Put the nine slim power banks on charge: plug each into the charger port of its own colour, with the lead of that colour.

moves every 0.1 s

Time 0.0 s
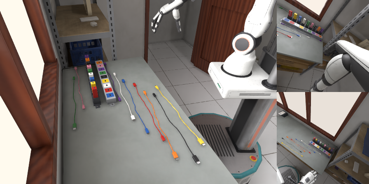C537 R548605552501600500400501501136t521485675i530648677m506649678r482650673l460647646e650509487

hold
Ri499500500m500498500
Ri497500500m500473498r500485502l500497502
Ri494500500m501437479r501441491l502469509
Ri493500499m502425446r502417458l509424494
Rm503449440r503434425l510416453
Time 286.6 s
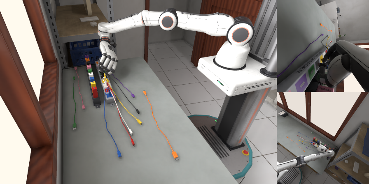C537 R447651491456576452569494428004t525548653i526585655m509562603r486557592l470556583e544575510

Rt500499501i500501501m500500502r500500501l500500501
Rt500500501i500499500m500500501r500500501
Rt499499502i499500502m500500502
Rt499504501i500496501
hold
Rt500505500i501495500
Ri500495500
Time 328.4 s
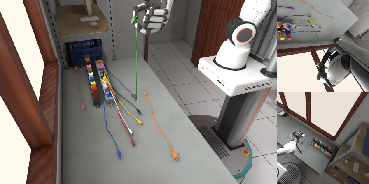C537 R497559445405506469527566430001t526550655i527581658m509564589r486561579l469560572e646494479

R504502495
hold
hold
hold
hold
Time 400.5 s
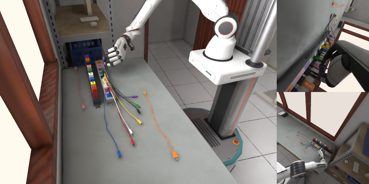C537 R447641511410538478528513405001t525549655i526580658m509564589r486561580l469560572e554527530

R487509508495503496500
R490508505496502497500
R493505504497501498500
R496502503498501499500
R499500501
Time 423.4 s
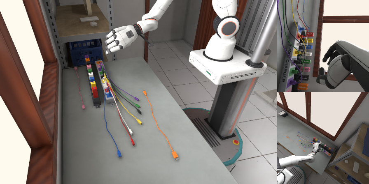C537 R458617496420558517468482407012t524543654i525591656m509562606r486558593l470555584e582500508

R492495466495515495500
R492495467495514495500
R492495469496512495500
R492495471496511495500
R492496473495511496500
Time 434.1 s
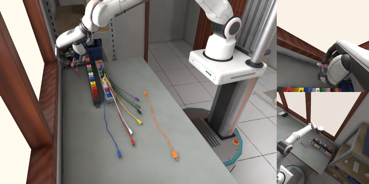C537 R423610449490597521401489501000t524552655i526579657m509564590r486560580l469559573e556523479

R490466535500501504500t501505498m500500499r499501499
R489468533499501504500
R490469533499501505500t502506497i501494496
R491471533499502505500t501508497i501493496
R491472532499502505500t501509496i501492496
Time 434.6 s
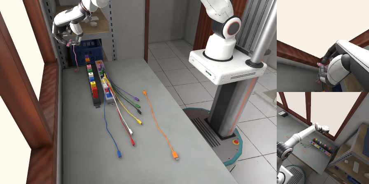C537 R416591469481596520402480504000t525551655i526579656m509564589r485561580l469559572e559517487

R491475530499502504500t500506498i500495498l500500499
R492476529499502504500
R493477528499502505500t501505498
R494479525499502505500t501505497l501500500
R494479523499503504500t501506497i501494497
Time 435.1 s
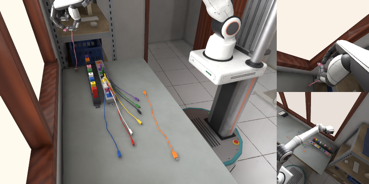C537 R411579484474595518404473508000t525552655i526579657m509564589r485561579l468559572e561514493

R495479521498503504500t500505497i501496497
R496480520498503504500
R497480518498503504500
R498477515499503504500
R499474514499503504500
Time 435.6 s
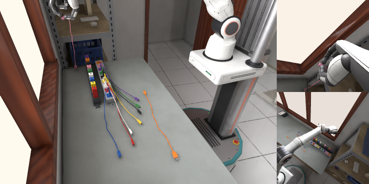C537 R408568494469594517407467514000t525552655i526580656m509564589r485561579l468559572e562513497

R501471512499503504500
R502469510499503504500
R502468508499503505500
R502467507499503505500
R503469506499502504500
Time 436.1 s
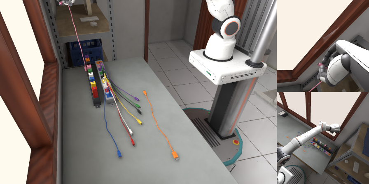C537 R407551499462591516411459520000t525552655i526580656m509564589r485561579l468559572e566510498

R503471506500502503500
R502473505500502503500
R502475503500502503500
R503480502500502502500
R503484502500501502500
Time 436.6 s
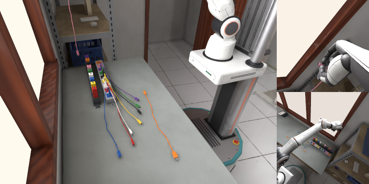C537 R408537501458589517414455524000t525552655i526580656m509564589r485561579l468559572e567509498

R502489502
R501492501500501501500
hold
R501499500
hold
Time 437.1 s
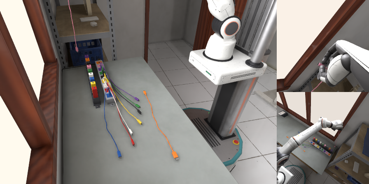C537 R408534501457589517415454525000t525552655i526580656m509564589r485561579l468559572e567509498

hold
hold
hold
R502499500
hold
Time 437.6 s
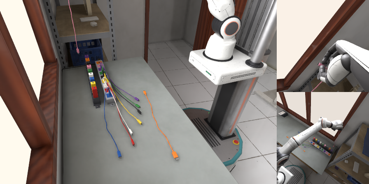C537 R408534501457589517415454525000t525552655i526580656m509564589r485561579l468559572e567509498

hold
hold
hold
hold
R502499500
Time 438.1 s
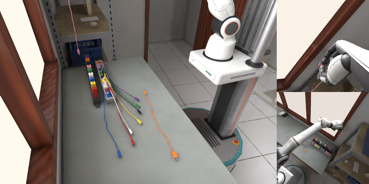C537 R408534501457589517415454524000t525552655i526580656m509564589r485561579l468559572e567509498

hold
hold
hold
hold
hold
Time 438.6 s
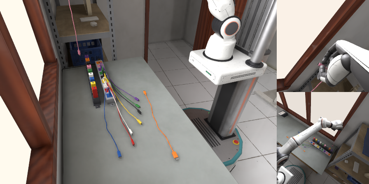C537 R408534501457589517415454524000t525552655i526580656m509564589r485561579l468559572e568508498

hold
hold
hold
hold
hold
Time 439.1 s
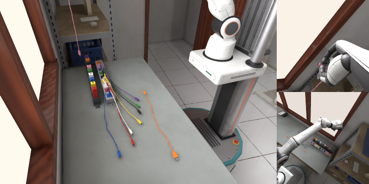C537 R408534501457589517415454524000t525552655i526580656m509564589r485561579l468559572e568508498

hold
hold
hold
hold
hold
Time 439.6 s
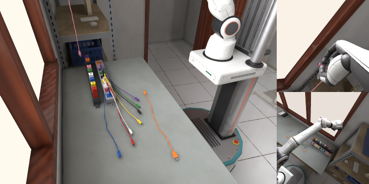C537 R408534501457589517415454524000t525552655i526580656m509564589r485561579l468559572e568508498

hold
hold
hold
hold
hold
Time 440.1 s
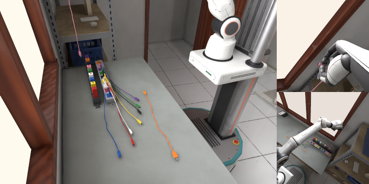C537 R408534501457589517415454524000t525552655i526580656m509564589r485561579l468559572e568508498

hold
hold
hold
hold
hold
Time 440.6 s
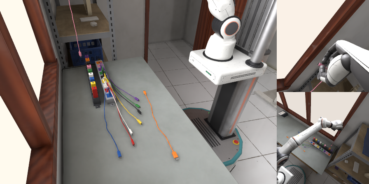C537 R408534501457589517415454524000t525552655i526580656m509564589r485561579l468559572e568508498

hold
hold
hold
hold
R503499501
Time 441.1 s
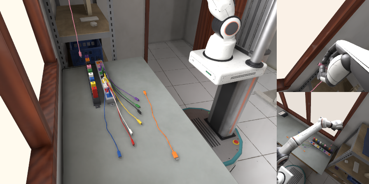C537 R408534501457589517415454524000t525552655i526580656m509564589r485561579l468559572e568508498

R506499502
R511498504500500499500
R515498505500501499500
R519498507500501499500
R522499508500501498500
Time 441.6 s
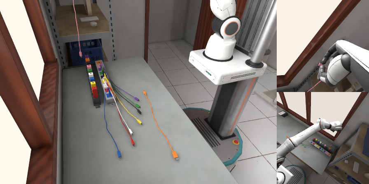C537 R415534504458589518414455525000t525552655i526580656m509564589r485561579l468559572e573504499

R527499509500502498500t500507496i501495498
R531499510500502497500t500508496i501494498
R536498512500502497500t500509496i501493497
R538498514499503497500t501509496i502491496
R541499514499503497500t501510495i502490495
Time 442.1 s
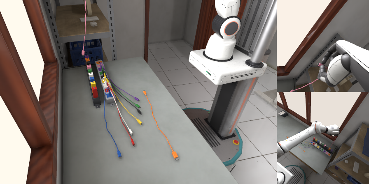C537 R433534510462591519414458529000t524552655i526580657m509564589r485561579l468559572e589497501

R542500514500503496500
R542502516500503496500i501490494
R540503517500503496500
R539505518500503496500
R537507518499503496500
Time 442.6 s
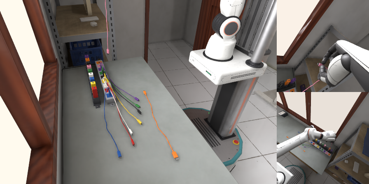C537 R455536519467592520414462534000t524552655i526580657m509564589r485561579l468559572e609492504

R535510518499503496500
R533512519500504495500
R531515520500504495500
R529517521499504496500
R526520520499503496500
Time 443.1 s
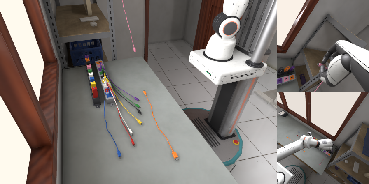C537 R472545529473594520414467540000t524552655i526580657m509564589r485561579l468559572e623492504

R523521519499503496500
R519523517499503496500
R516523515499503497500t502509496
R513523512498503497500i502491495
R509523509498502497500t501505498i501495497
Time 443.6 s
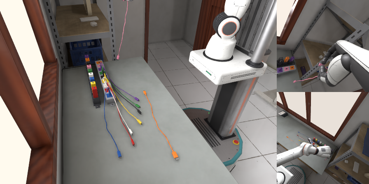C537 R482557537479596518415473545000t524552655i526580657m509564589r485561579l468559572e628492503

R505522504498501497500
R501521499498501498500
R497518494498500498500
R494518490497499498500
R491516486497499499500
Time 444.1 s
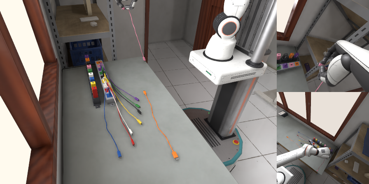C537 R481569534483598514414479546000t524552655i526580657m509564589r485561579l468559572e624492504

R489515483497499499500
R486512478497499499500
R485511475497499499500
R484511473497498499500
R483511472497498499500t500507497i501494497
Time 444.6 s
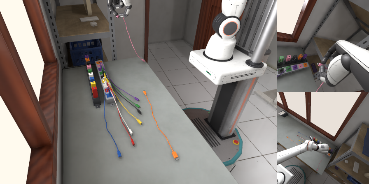C537 R472576521486599508412483545000t524552655i526580657m509564589r485561579l468559572e615492504

R482511471498498498500t500505497i501495497
R482511470498499498500t501507497i501494497
R482513470499499498500t501508496i501493496
R482516470499498498500t501509496i501492496
R483519470499498497500t501510495i502491495
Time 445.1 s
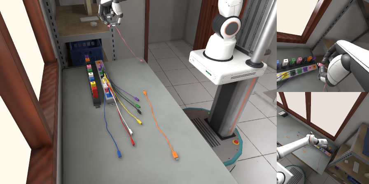C537 R462584504491599506411489543000t524552655i526580657m509564589r485561579l468559572e601494502

R484520471499499497500t501511495i502490495
R485523471500498497500
R487525472500497497500
R491527473501497497500i502490494
R496528475501496497500
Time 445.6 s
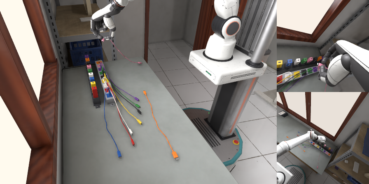C537 R456596490497600507409494540000t524552655i526580657m509564589r485561579l468559572e586499497

R501529477501495497500t501509495i501491495
R506529478502494497500t502510495i502490495
R512529480503492497500t502511495
R516529481502491497500t501508496i501493496
R521529483502490497500t501506497i501494497
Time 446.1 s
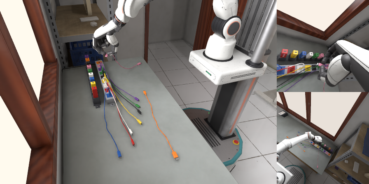C537 R461614477503599512403500526000t524552655i526579657m509564589r485561579l468559572e580502493

R524528485503489497500t501507496i501493496
R528529488503489497500i501494497
R531529490503488496500t501505497i501495497
R532530493503488496500
R530530495503488496500
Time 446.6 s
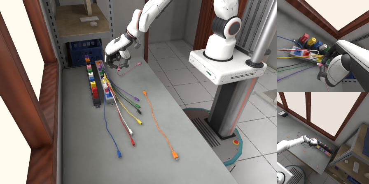C537 R475629472506598519400505506000t525551655i526579657m509564589r485561579l468559572e582501491

R529531496503488496500
R527531498503489496500t501507497i501494497
R524529500503490496500t501508496i501493496
R520524501502492496500t501507497i501494497
R512514501t500506498i500495498
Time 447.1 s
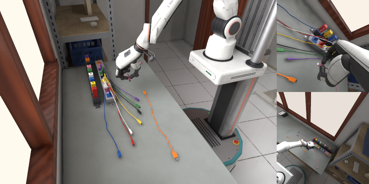C537 R489646471508596527402513486000t525551655i526579657m509564589r485561579l468559572e580502489

R504504501500499499500
Rt501505498i501496498
hold
hold
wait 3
R500499501
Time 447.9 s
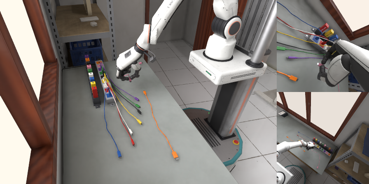C537 R489646471509596527402513486000t525552655i527579657m509564589r485561579l468559572e580502489

hold
hold
hold
R507507501500497499500
R512515501501495498500
R513517502502495498500t500505497i500495497
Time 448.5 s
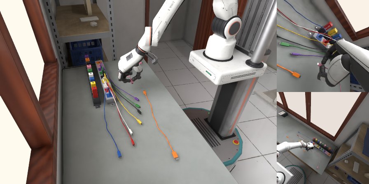C537 R492650472509595529403515481000t525552655i526579657m509564589r485561579l468559572e579503488

R510513501501496499500
R507508501501497499500
R504504501i501496498
R503502501
hold
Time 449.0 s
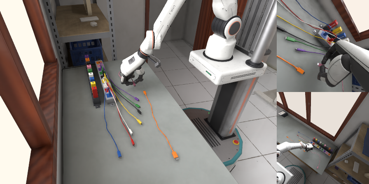C537 R495654472510595530404517478000t524551655i526579657m509564589r485561579l468559572e577504488

hold
hold
R500502499500500501500
R501506496499501503500
R501509495499501504500
R501509495498501504500
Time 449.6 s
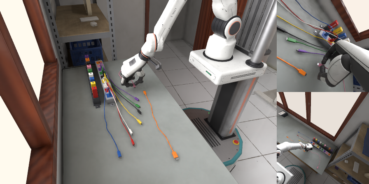C537 R495657470507595530403513479000t524552655i526579657m509564589r485561579l468559572e576505486

R501508496498501504500
R502508496498501504500
R501508497498500505500
R501507498498500505500
R502506499497500505500
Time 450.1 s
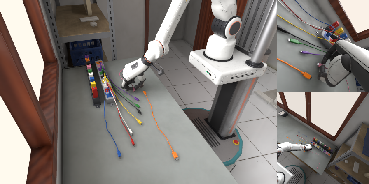C537 R494662468500596526402505479000t524552655i526579657m509564589r485561579l468559572e573507484

R501505499497500504500t501504498i500497498
R501503500498500502500t500501499i500499499
Rt500499500i500501500l500500501
Rt500498500i500501500l500500501
Rt500497500i500502500l501500500
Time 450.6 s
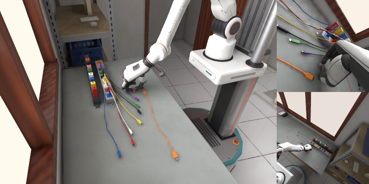C537 R494663467496597524402501479000t524551654i526580657m509564589r485561579l468559572e572508484

Rt500497500i500503500l501500500
Rt500495500i499507500m500499503r500499502l501499501
Rt500497500m500499508r500500505l500500504
Rm500497510r500498505l501499505
Rm500499510r500497509l502496506
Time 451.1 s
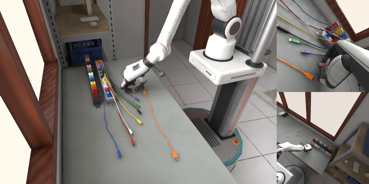C537 R494663468496597524402501479008t524546654i525588657m509562597r485560584l468559576e572508484

Rm499500508l502497507
Rm500500503r500499507
Rm500500503r500500503l500501504
Ri500499500r500500502l500500502
hold
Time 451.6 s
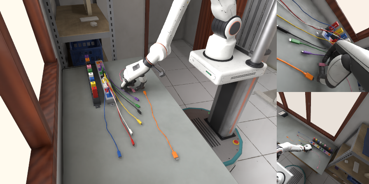C537 R494663467496597524402501479008t524546654i525588657m509561604r485557593l469556584e572508484

R501498501499499501500t500497500i499502500r500500501
R501492501497498502500
R501486501495497502500i500502500
R501483503494496502500
R501482504494496502500
